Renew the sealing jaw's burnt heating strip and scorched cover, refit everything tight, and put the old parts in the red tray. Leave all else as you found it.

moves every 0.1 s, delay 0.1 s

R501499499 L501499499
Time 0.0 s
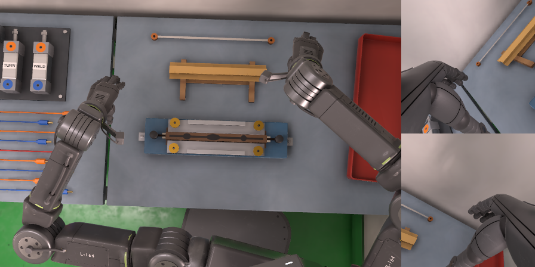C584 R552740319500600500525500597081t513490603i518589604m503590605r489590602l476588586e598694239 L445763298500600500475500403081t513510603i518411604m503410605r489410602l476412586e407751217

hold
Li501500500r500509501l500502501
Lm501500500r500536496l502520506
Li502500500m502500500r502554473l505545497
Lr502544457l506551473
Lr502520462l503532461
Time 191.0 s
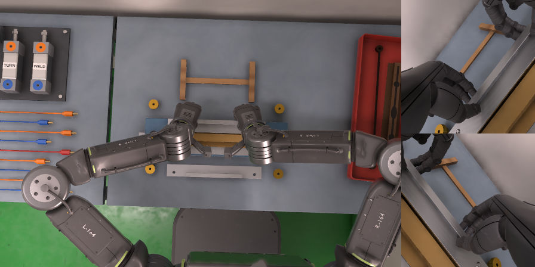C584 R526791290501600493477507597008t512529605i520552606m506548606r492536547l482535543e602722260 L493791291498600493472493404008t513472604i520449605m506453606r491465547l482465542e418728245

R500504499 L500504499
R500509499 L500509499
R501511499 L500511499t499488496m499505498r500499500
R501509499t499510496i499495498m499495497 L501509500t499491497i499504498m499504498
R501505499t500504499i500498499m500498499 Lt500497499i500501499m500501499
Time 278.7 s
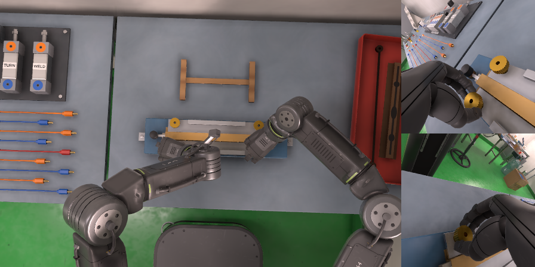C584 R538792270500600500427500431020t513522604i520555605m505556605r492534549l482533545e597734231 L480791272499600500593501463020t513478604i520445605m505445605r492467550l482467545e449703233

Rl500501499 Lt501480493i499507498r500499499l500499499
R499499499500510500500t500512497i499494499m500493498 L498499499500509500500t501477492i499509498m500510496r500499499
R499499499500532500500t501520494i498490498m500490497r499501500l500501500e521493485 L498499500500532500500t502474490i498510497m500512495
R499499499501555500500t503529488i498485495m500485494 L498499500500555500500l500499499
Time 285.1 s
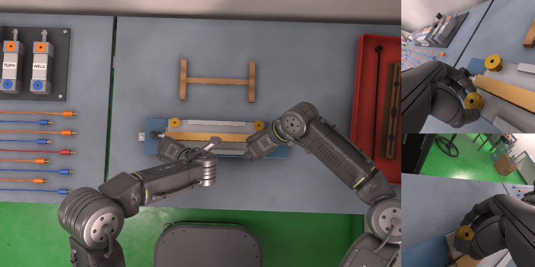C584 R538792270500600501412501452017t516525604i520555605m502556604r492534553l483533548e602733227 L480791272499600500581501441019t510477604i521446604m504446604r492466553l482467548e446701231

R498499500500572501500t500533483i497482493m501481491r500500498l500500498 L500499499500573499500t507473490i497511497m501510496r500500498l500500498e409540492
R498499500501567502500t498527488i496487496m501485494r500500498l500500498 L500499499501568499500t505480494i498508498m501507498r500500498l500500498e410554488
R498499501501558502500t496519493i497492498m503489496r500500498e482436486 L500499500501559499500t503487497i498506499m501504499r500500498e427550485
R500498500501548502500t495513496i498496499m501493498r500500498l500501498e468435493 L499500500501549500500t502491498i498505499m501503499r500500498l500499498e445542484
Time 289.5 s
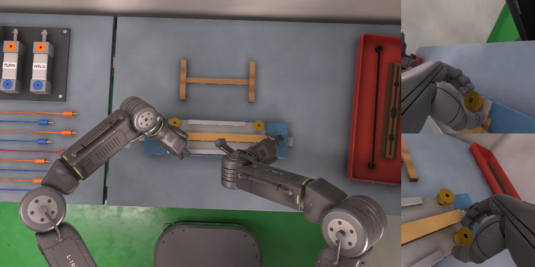C584 R538791271500600500580500560035t513515605i520563605m505563605r492534555l482533550e570702228 L480792272499600500412499548035t513484604i520437606m505437605r492466555l482467550e415732234

R499499497500426500500e587537485 L501498498500425499500e471470469
R501499498501429501500e592554482 L503498499501429498500
R503499500502439501500e575553480 L504498499501438498500
R503499500502449501500e556542480 L502497498501450498500e528439489
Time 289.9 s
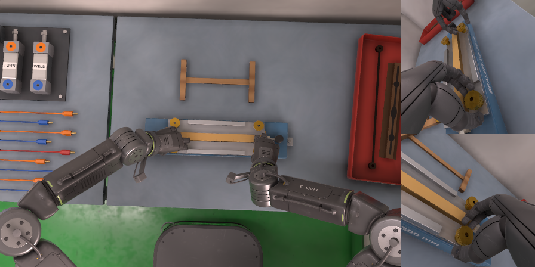C584 R537791270500600498510502599035t513515605i520563605m505563605r492534555l482533550e594709224 L480792272498600500406498467035t513484604i520437606m505437605r492466555l482467550e405722224

R503499500502458500500 L499497496500459498500e524458493
R501499500501463500500 L499498497500463498500e507489498
R500499500500463500500 L499499498500463499500e495510503
R500500499500458500500 L500499501501457499500
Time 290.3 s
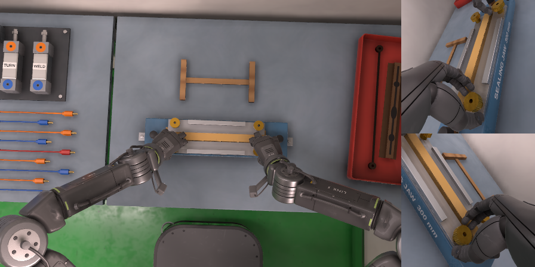C584 R538791270501600500462501593035t513515605i520563605m505563605r492534555l482533550e609719218 L480791271499600499431499427035t513484604i520437606m505437605r492466555l482467550e411706220

R500500500500451501500e513514493 L500498502502450500500
R500499501501446501500e515536498 L501498501502444500500
R501498501501441501500e512553505 L502498500502440500500
R501499500501437501500 L501498500502436500500
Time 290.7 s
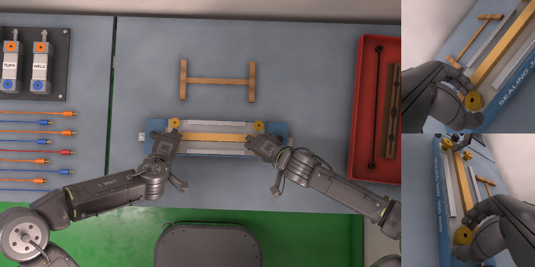C584 R537791270502600499420502560035t513515605i520563605m505563605r492534555l482533550e613723215 L480791272500600499480499402035t513484604i520437606m505437605r492466555l482467550e412710224

R501499499500430502500 L501499500501431500500e560489524
R499499498500426502500t500503500i500497500m500498500e473527531 L500500499500427501500t500498500i500503500m500502500e579474516
R498499498500429502500t500506500i500495500m500495500 L500500498500430501500t500496500i500506500m500505500e584471508
R498500498500435502500i500495500m500495500e459504533 L500499498501436501500e573481505
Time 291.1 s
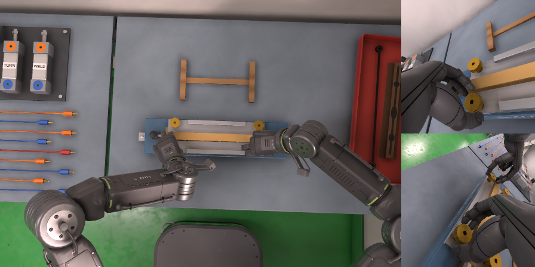C584 R538791271502600500401502487032t513517605i520561605m505562605r492534555l482533550e611737221 L480791272500600499554499416033t513484604i520438606m505438605r492466555l482467550e429707231

R498501498500443501500t500505500i500494500m500495500e456486530 L500499498501444501500t500496500i500506500m500505500
R498500498500460500500t500501500i499499500m500499500e465482522 L500500498500460501500t500497500m500505500
Rt501514496i499493498m500493497r500500499l500500499 Lt500497500
Rt503532486i498485494m500486493r500500498l500500498 Lt501493499i499505499m500504499
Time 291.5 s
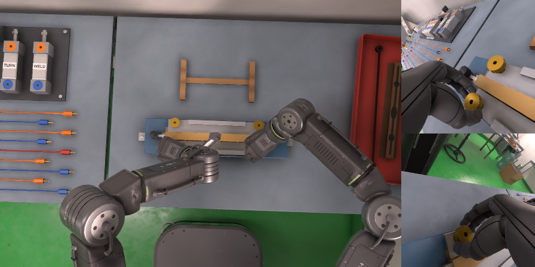C584 R538792270500600500425500434024t513521605i520557606m505558605r492534555l482533550e599736230 L480791272499600500591501460024t512480604i520444606m505443605r492466555l482467550e448703233

R500499498500502500500t505542476i497478491m499480490r500500497l501500498 L500500498500502500500t503473491i498515495m499512495r500500498l500500498
R500498499500524500500t504540477i497480492m499482491l501500498e515494489 L499499499500524500500t506460479i496523490m499520489
R499498498500549500500i497479492m500481492r500500498l501500498 L499499499500549499500r500500498l501500498
R499498499500568500500t503536480i498479492m502483492r500500498l500500498 L499499499500567499500t505468485i498519492m499516492r500500498l501499498
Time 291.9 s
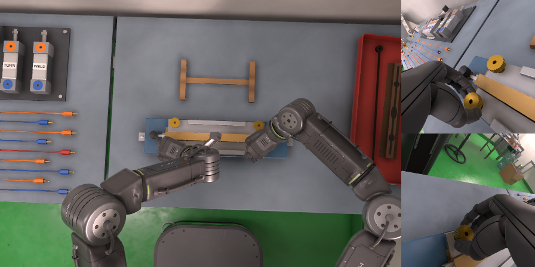C584 R538792270500600500419500441019t514525604i520556605m502555604r492534552l482533547e598734230 L480792272499600500587501451020t512478604i516445605m506445605r492466554l482467548e448703233

R499498499500575500500t502531485i498483494m502485494r500500498l500500498 L500499498500575499500t503474490i503515495m498511495r500500498e430512490
R498498499500573501500t502526489i497486495m501488495r500500498l500500498 L501499498500573500500r500500498l500500498e415533492
R498498499501568502500t503518494i496491497m500491497r500500498 L500500498501568500500t501476491i500514496m499511496r500500498l500500498e411551491
R498498499501560502500t503511497i497494498m500494498r500500498l500501498 L499499499501560499500t500483494i499510497m500508497r500500498e422555487
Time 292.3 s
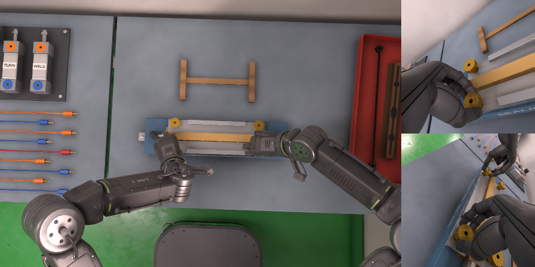C584 R538792270502600500402502519019t511524604i522555605m505556605r492534550l482533545e610728220 L480792272499600499525499403020t513477604i520445605m505444605r492466551l482466546e429704229

R499498499501550502500t502509498i498496499m500497499r500501498e470433492 L499499499501550499500t500486496i499509498m500507498r500500498l500500498
R500498498500542501500e469448496 L498499500501542499500t500488496i499509497r500500498e461527484
R500498498500537501500t502516496i498495499m500496499l500501499e484476499 L499499500501538499500t500488497r500499498l500499498e472520486
R500499498500537501500t503523492i498490497m500492497r499501500l500501500e503507502 L499499499500537499500t499486496
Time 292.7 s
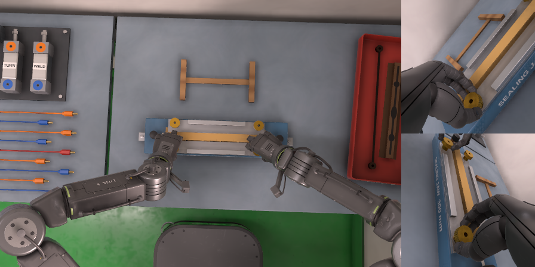C584 R538792270501600499427501569021t512522604i520556605m505556605r492534548l482534543e604709216 L480792272500600500468500405020t514478604i521445605m504444605r492466549l482466544e408718225

R499499499501543501500t504528489i498486496m500487495e513529507 L500500499500543500500t498483495i498511497m501508497e484510490
R500498500502549500500t505527489r499501499e511541514 L500500499500549500500t498477492i498514496m501510496r499499499
R500498501502555500500r500501499e499535520 L500499499501554499500t498475490i498516495m501511495e488529499
R500498500501560500500t506525490i497487496l500500499e479517526 L500499500501559499500e490547505
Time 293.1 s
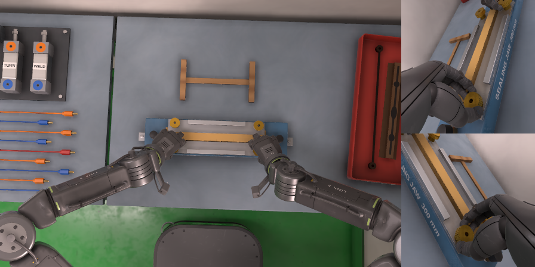C584 R538792270500600499467501594020t511524604i521555605m505557605r491535547l482535543e606714217 L480792272499600499427499432020t515477604i521445605m505445605r491465547l482465543e402722221

R500498500501564500500t505522492i497489496m500489496e459495529 L499499499500563499500t498477491i497513495
R499499500500569500500t504519494i497490497m500491497e435471528 L499499499500569499500t498480493i497511496m500509496
R500499499500573499500t504517495i498491498m500493498e415455522 L500499499500574498500t497484495i497510497m500508497
R500499499500571499500t504515495i499492498e409453513 L500499499499572497500t497485495
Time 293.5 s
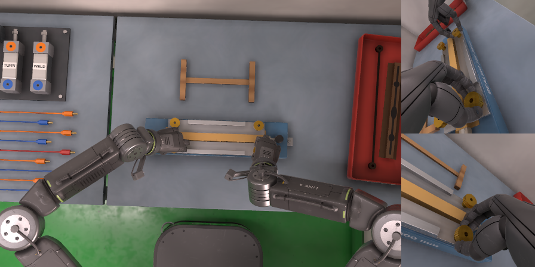C584 R537792270498600499538502593020t512523604i520556605m505556605r492536547l482535542e596715225 L480792272498600500400498495020t515477604i521444605m505444605r491464547l482465543e401735224

R501498499500565498500t504514496i499493498m500494498e421467508 L500499498499566498500t496484495i498512496m500508497e543507531
R501498499501558499500t503511497i499494498m500495498 L501499497499558499500t495487496i499511497m500507498e547486528
R501498498500542499500t502505499i499498499m500498499 L501499499500542500500t496495499i500505499m500503499e540475520
R501499498500524500500t502500500i499501500m499500500 Lt498501500i500498500m500501500
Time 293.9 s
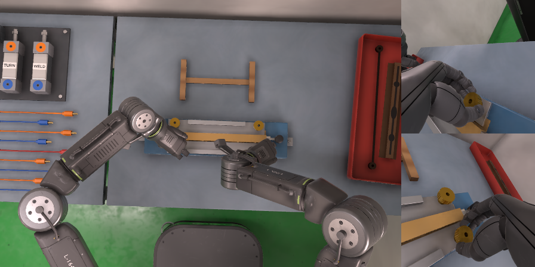C584 R537792271499600500589501545021t509523604i521555605m505557605r492536547l482535542e571703229 L480792272501600499421501562020t517477604i520445605m505443605r491464547l482465543e413738233

Rt503499500i499502500m499500500 L501498500501511501500t498501500i500497500m500499500
Rt503499500i500502500m500501500 Lt498502500i500497500m500498500
R499499499t502499500i500502500m500503500 Li500497500m500497500
Rt501496500i500504500m500505500 Lt499504500i500495500m500496500
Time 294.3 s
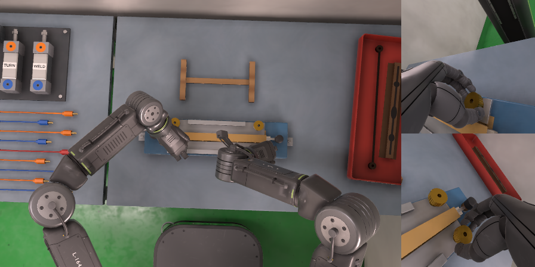C584 R538792270499600500595501532026t511520604i520558605m505558605r492536547l482535542e567704230 L480792272501600500431501573025t516480604i520441605m505442605r491464547l482465543e419733236

Rt501495500i500505500m500506500r500498502l500499501 L500500499500500500500t498505500m500495500r500501504l500502502
Rm501503500r500498505l500498504 Lm500497500r500501503l500502504
Rr500499504l501497504 Lt498502500r501502504l500501503
Rr500500503l501499505 Lr500501504
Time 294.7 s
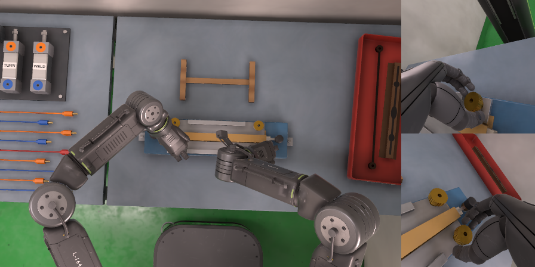C584 R537792270499600500595501532035t512516604i520563605m505564605r492534550l481534545e567704230 L480792272501600500431501573034t514484604i520437605m505437605r491465550l482467546e419733236

Rr500500502 Lr500500504l501500501
R501499499500499500500 L501499498500498500500l501500501
R501498499500480500500r500500502l500500502 L501498498500480501500r500500502l500500501
R501497500500456500500e521489489 L500497499500456501500l500500501e470490481
